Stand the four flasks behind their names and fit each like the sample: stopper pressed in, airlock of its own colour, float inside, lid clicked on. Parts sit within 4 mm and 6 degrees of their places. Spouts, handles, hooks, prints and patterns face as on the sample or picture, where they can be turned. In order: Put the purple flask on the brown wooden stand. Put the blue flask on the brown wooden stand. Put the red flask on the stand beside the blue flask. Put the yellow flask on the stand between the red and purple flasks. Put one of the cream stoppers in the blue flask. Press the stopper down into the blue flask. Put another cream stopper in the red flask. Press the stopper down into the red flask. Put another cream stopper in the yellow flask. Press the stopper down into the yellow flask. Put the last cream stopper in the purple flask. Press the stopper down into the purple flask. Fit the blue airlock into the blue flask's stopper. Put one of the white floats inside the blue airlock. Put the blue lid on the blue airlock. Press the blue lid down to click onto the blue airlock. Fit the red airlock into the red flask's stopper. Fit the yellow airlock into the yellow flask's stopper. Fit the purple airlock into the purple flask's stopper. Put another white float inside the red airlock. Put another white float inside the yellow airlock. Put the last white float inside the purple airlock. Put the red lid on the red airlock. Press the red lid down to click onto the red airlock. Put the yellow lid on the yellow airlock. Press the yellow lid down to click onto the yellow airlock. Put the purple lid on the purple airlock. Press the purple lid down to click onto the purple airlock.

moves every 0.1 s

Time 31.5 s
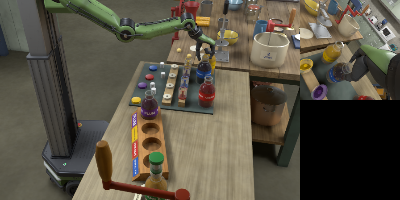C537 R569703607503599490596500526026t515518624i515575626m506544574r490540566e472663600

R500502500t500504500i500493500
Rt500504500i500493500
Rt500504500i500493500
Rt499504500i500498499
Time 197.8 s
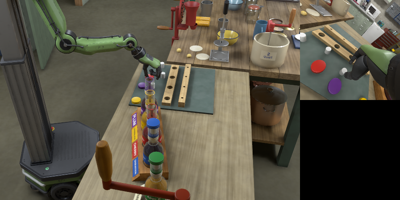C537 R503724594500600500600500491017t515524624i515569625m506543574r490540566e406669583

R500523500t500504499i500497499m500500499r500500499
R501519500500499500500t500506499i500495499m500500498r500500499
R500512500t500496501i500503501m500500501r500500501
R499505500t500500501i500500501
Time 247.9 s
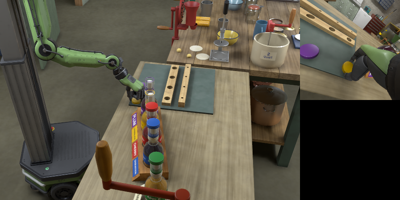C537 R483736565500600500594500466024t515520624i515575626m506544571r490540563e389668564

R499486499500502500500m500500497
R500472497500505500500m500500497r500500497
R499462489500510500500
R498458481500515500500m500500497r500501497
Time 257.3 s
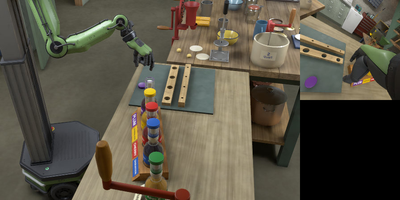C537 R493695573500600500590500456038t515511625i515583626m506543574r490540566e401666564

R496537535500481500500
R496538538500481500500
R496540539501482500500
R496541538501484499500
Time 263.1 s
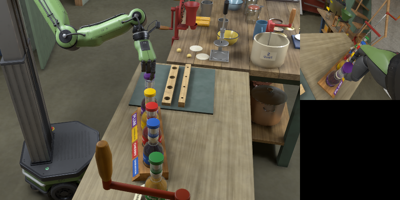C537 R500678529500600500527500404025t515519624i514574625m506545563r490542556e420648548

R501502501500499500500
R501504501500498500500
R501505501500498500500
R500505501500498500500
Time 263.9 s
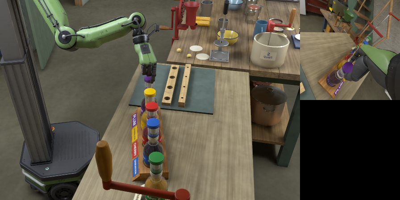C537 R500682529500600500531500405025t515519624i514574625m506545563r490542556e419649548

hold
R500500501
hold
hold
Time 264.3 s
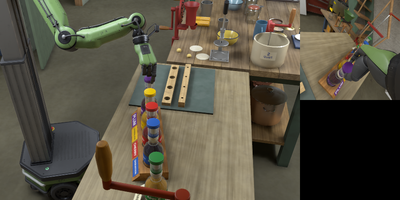C537 R500682529500600500532500405025t515519624i514574625m506545563r490542556e419649548

R500501500t499511498i502488498r500501500
Rt500504500i501496500r500501500
Rt500499500i500501500r500499500
R500498500t501498500i500502500r500499500
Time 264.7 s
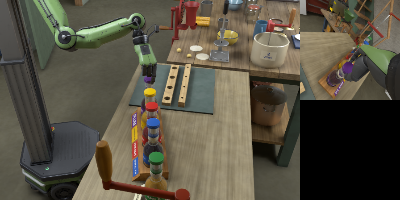C537 R500683529500600500532500405028t515518624i515575626m506545563r490542556e419649548

R500494500500501500500t501497500i500503500
R500490500500502500500t500496500i499504500
R500488500500502500500t500496500i500505500m500499505r500499504
R499489501500502500500t500502500i501498500m500499511r500498510
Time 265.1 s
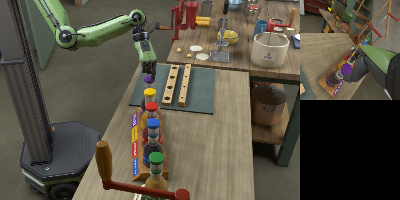C537 R500679529500600500529500404033t515514624i514580626m506544566r490541558e420648548

R498492506500500500500t501512499i502488499m500499509r500499508
R496494510500498500500t500504500i500497500m500500506r500500506
R495497512500497501500t501513498i501489498m500500501r500500501
R495498513500497501500t499497500i499503500m500500501r500500501
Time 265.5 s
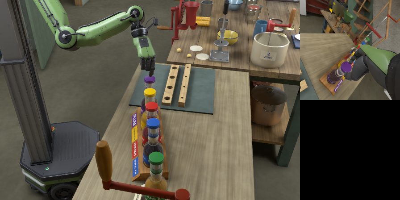C537 R498677533500600500532500405017t516525623i516570625m506543573r490540566e419649548

R496500511500497500500
R497501507500497500500t499493501
R499502504
R500503502
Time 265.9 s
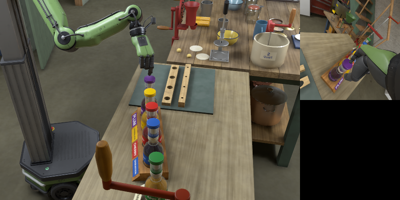C537 R497677536500600500535500406026t515518624i515575625m506543574r490540566e418650549

R500506501500499500500
R500508500
R500511500500498500500
R500513500500497500500
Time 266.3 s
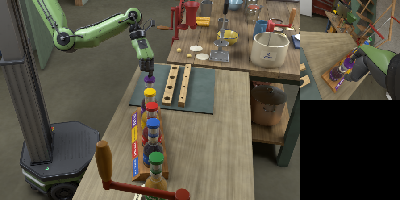C537 R498680536500600500537500407026t515518624i514575625m506543574r490540566e417651549

R499517500500497500500
R499521500500497501500
R500521500501498502500i501501501
R502521500i501502502
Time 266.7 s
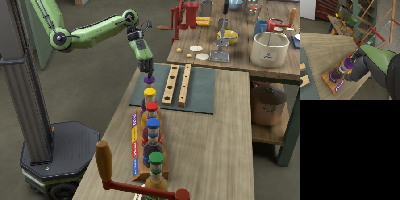C537 R497681535503600498541496409026t515518624i515574624m506543574r490540566e414651548

Ri501502502
hold
R502519502i501504502
R503513502503502504500i501505502
R503506502503504504500
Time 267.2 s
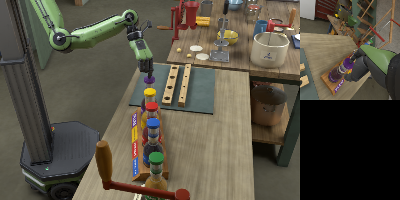C537 R497680535503600497540497408025t515518624i516573625m506543574r490540566e414651547

R504499502503504503500i500506502
R504490502502504502500
R502480502501504501500
R501471502501505501500i499498499
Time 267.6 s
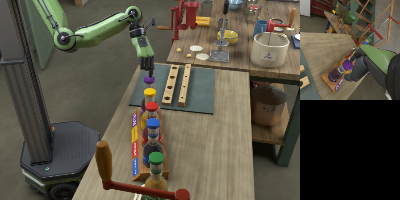C537 R498676535500600499535499406028t515518624i516579627m506543574r490540566e418650548

R500469502500504500500
R500472501500503500500i499497499
R500484500500502500500i500499499
hold
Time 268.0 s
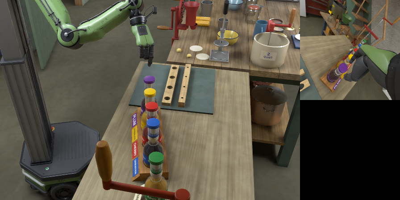C537 R498666536500600500530500405027t515518624i515576626m506543574r490540566e422646548

R500499500
hold
hold
hold
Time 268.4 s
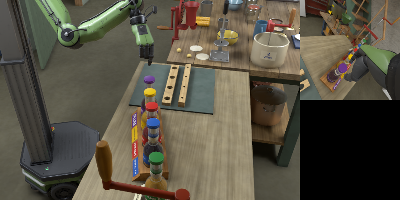C537 R498665536500600500530500405027t515518624i515575625m506543574r490540566e422646548

hold
hold
hold
hold
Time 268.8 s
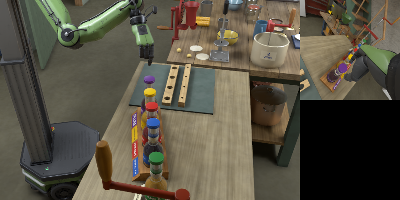C537 R498665536500600500530500405027t515518624i515575625m506543574r490540566e422646548

hold
hold
hold
hold
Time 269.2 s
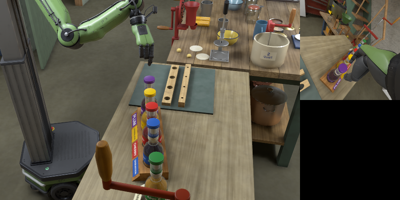C537 R498665536500600500530500405027t515518624i515575625m506543574r490540566e422646548

done
